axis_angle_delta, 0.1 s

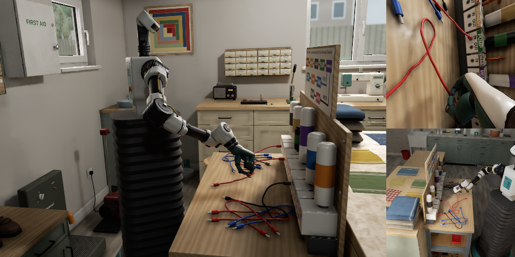R 307 -551 66, -13 -53 -84, 99 2 -16, 0, tips 18 42 106, 18 57 107, 6 45 63, -10 43 55, -22 42 50. Base. Camera -334 -1757 593, 31 93 -22, 95 -32 -4

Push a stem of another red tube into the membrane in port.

position: 3.3 -0.4 0.2; rotation: 0.17 0.52 0.84 14.3; thumb: 0.3 1.7 -1.2; index: 0.4 -1.6 -1.0; middle: 0.0 0.0 0.0; ring: 0.0 0.0 0.0; little: 0.0 0.0 0.0
base: 0.0 0.0 0.0
